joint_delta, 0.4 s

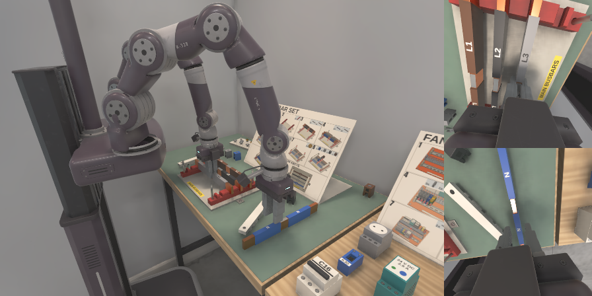R joints 33 35 29 97 1 19 -43, 373 -393 932, 0 0 -100, 16 -99 0, 30. L joints -43 37 32 99 1 12 -38, 314 -51 909, 0 0 -100, -99 -17 0, 10. Torso joints 813. Base. Camera 60 -855 1361, 33 87 -38, 93 -37 -6

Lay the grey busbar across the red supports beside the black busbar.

R470547484447499522531500 L501504500497499500500490 B500500500
